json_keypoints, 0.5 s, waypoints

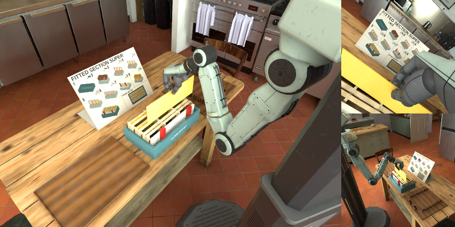R 495 166 249, 6 2 -100, 86 51 6, 0, tips 19 46 148, 30 64 150, 8 63 150, -13 50 71. Base. Camera -260 447 871, 68 -25 -69, -32 -95 2
{"arm": {"points": [487.5, 163.9, 368.9, 486.6, 160.8, 248.6, 503.8, 171.0, 249.8], "thumb": [19.5, 46.0, 148.2], "index": [30.3, 64.0, 149.9], "middle": [7.8, 63.2, 149.6], "ring": [-13.4, 50.5, 70.7]}, "base": [0.0, 0.0, 0.000]}

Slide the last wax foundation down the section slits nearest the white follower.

{"arm": {"points": [460.2, 184.1, 358.6, 458.7, 182.0, 238.2, 475.8, 192.3, 239.5], "thumb": [20.0, 50.7, 146.9], "index": [29.8, 61.7, 149.1], "middle": [8.2, 61.2, 148.4], "ring": [-13.4, 50.0, 71.1]}}
